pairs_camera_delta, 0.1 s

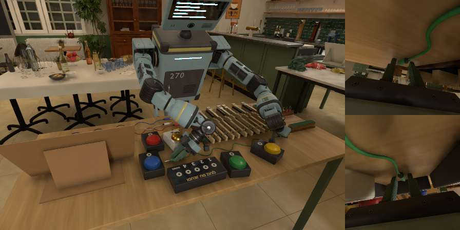R 12 197 880, -71 70 9, 34 45 -83, 26. L 620 109 1075, 58 38 72, -60 -40 69, 31. Base. Camera 602, 2 -88 -47

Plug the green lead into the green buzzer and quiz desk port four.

R: position x=+0 y=+4 z=+2 rotation rx=+0.0 ry=+0.0 rz=-0.1 | L: position x=+0 y=+4 z=+2 rotation rx=-0.1 ry=+0.1 rz=+0.0 | base forward=+0 left=+0 turn_left=+0.0
